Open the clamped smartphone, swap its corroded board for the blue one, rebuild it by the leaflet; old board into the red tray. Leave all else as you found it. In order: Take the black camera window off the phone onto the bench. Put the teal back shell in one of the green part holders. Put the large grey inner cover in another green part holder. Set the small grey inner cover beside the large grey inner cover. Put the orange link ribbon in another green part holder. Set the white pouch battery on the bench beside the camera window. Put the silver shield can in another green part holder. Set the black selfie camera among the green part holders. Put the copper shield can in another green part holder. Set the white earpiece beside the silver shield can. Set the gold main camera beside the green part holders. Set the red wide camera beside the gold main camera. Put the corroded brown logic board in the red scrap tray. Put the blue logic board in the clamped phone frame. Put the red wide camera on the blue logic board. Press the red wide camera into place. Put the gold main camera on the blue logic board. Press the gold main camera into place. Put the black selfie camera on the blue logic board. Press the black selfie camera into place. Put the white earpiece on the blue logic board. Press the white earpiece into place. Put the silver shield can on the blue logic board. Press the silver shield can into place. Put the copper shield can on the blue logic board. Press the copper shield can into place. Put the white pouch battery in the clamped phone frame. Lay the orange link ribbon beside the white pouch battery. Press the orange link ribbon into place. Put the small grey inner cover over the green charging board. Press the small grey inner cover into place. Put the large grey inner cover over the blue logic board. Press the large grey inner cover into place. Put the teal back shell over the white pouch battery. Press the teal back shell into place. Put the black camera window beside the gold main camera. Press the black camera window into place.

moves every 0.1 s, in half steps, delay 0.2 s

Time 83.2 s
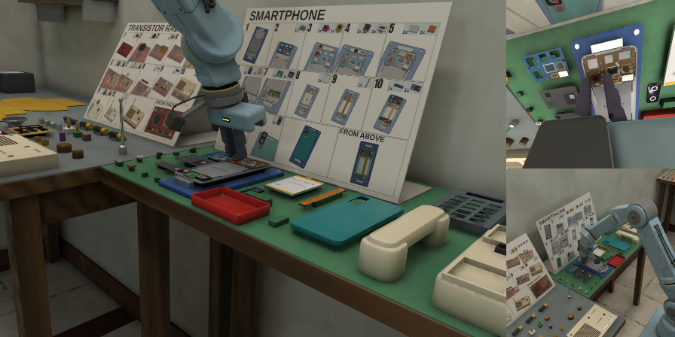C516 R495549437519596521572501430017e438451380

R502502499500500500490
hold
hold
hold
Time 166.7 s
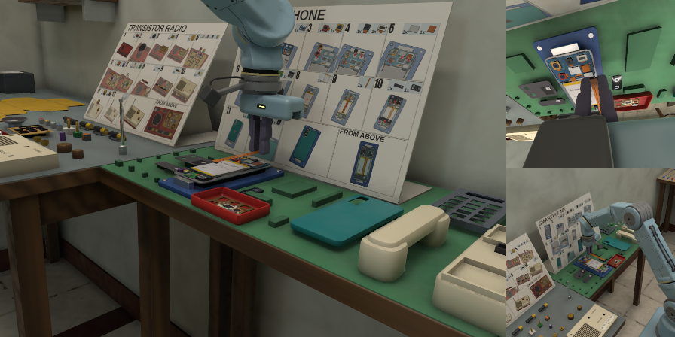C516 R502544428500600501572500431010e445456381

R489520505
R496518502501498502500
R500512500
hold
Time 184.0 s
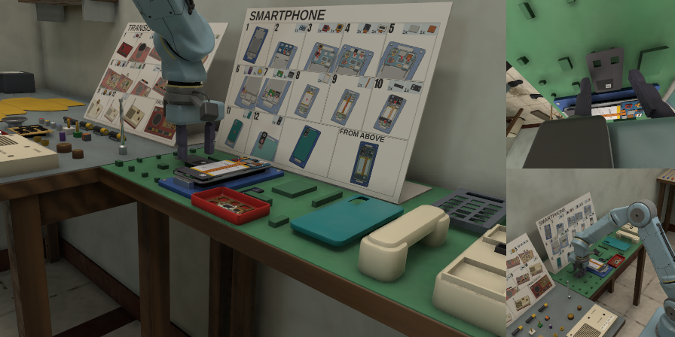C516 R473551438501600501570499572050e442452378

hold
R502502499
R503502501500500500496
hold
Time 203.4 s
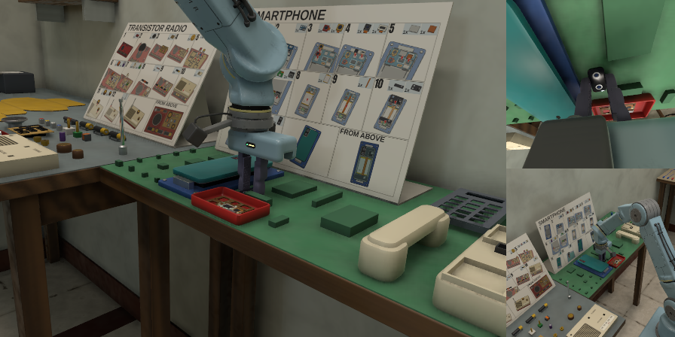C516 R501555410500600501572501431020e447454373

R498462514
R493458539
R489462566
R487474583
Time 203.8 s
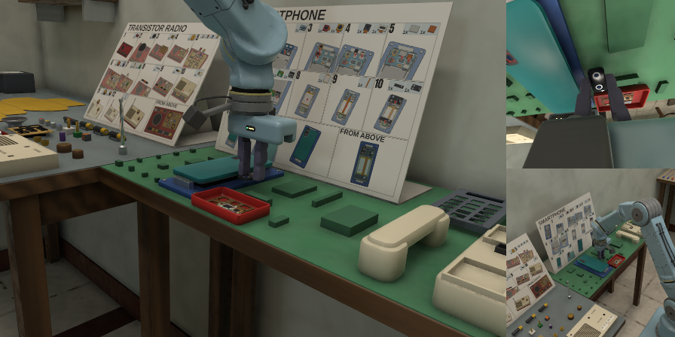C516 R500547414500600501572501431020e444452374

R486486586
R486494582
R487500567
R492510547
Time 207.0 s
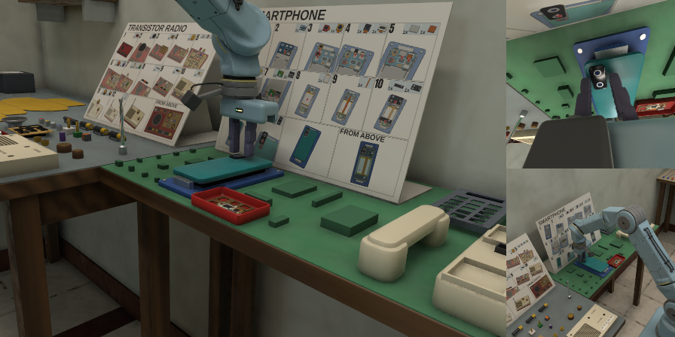C516 R496547438500600501572501431025e444458387

R506510495
R500512500
R500514500
R498518501
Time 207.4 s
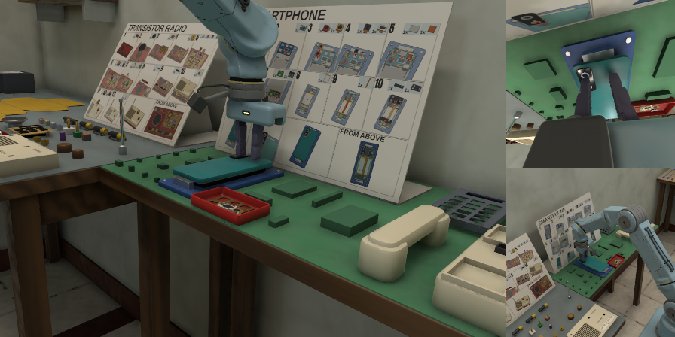C516 R499548436500600501572501431025e445459387

R498520501
hold
hold
R500506500
R500494500498500501540
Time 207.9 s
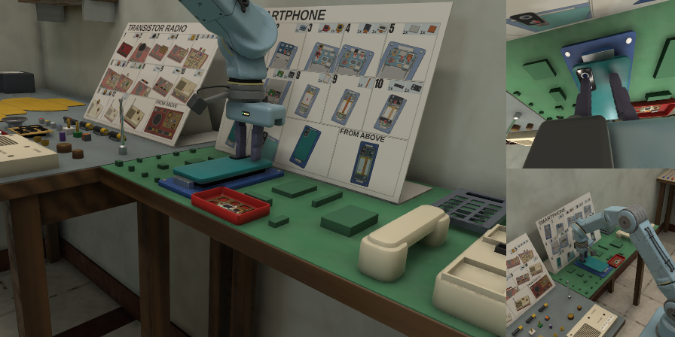C516 R498548436500600501572501431025e445459387

R499472498500500500540
R496450493500500500540
R491438473500500500538
R484434452
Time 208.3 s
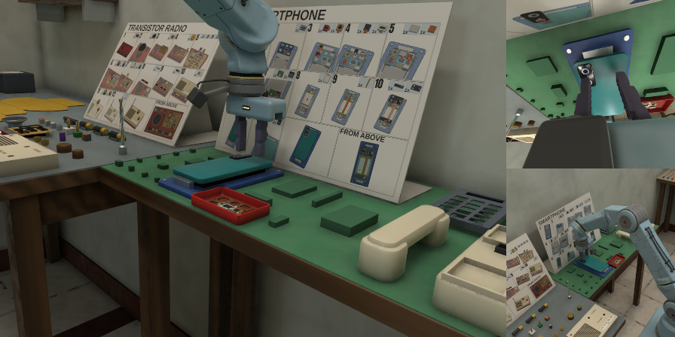C516 R498542436500600501572501431047e443457385

R478442430
R472454415
R469464410
R469466410
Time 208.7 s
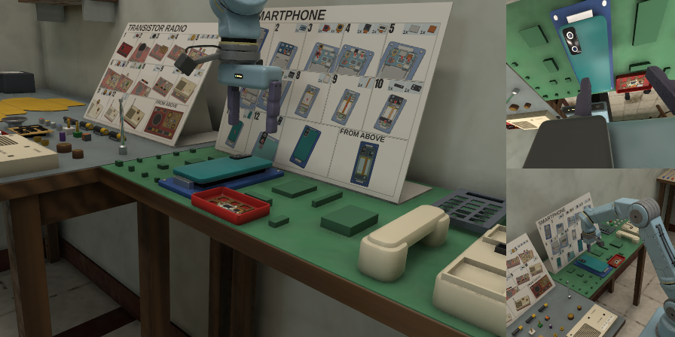C516 R494530422500600501572500431072e435446374

R469466410
R470466412
R472470420
R480476434
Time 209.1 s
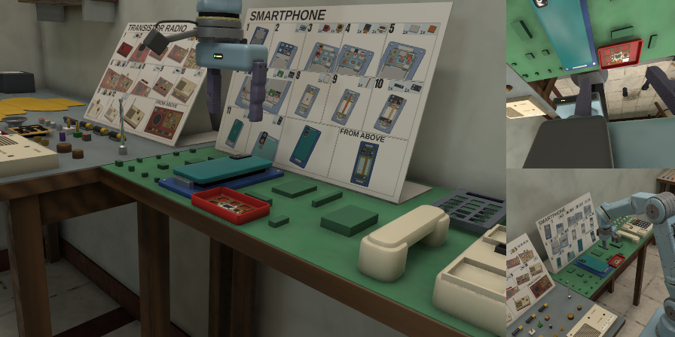C516 R488523402500600501573500431072e424438362

R485482449
R489486465
R494494483
R497498495500502500500
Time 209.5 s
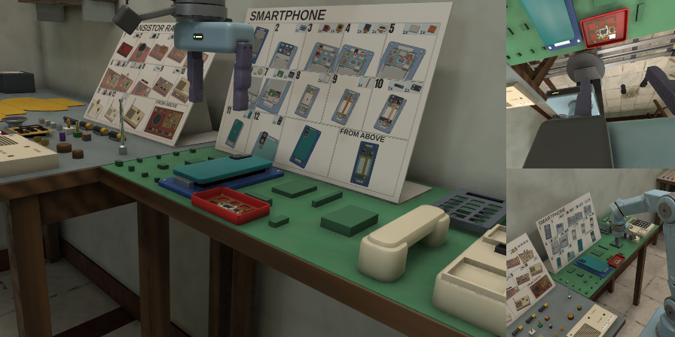C516 R484518390500600501573500431072e416434357

R500500500
R501500502500500500500
hold
hold
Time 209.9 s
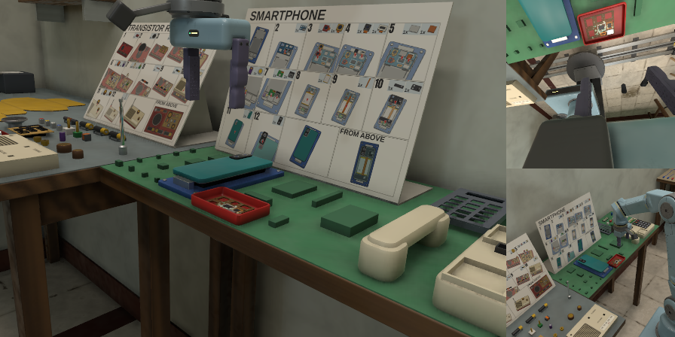C516 R484518390500600501572500431072e416434357

hold
hold
hold
hold
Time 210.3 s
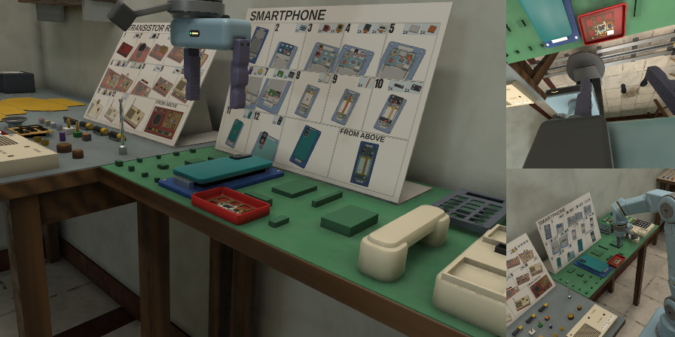C516 R484518390500600501572500431072e416434357

hold
hold
hold
hold
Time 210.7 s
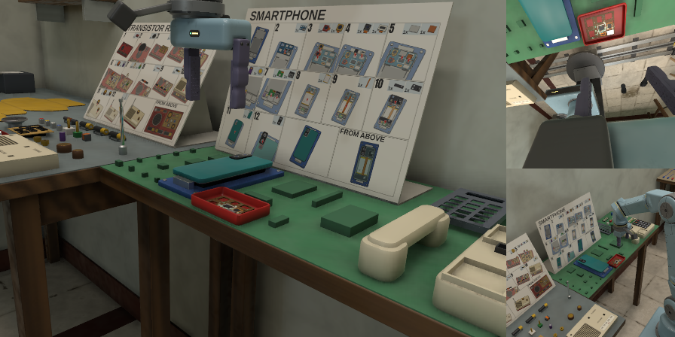C516 R484518390500600501572500431072e416434357

done
